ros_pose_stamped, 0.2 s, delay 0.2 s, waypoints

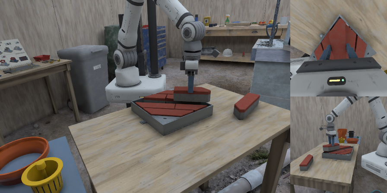R 372 362 123, -1 -2 -100, 100 -7 -1, 50. Base. Camera 1146 319 416, -90 -18 -39, -17 98 -7
pose: {position: {x: 0.3718, y: 0.3623, z: 0.1229}, orientation: {x: 0.732, y: 0.682, z: -0.008, w: 0.003}}
gripper: {position: 0.0498}
base: {forward: 0.0000, left: 0.0000, turn_left: 0.000}

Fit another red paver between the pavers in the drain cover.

pose: {position: {x: 0.3720, y: 0.3607, z: 0.1208}, orientation: {x: 0.731, y: 0.682, z: -0.013, w: -0.009}}
gripper: {position: 0.0378}
base: {forward: -0.0004, left: 0.0000, turn_left: 0.000}
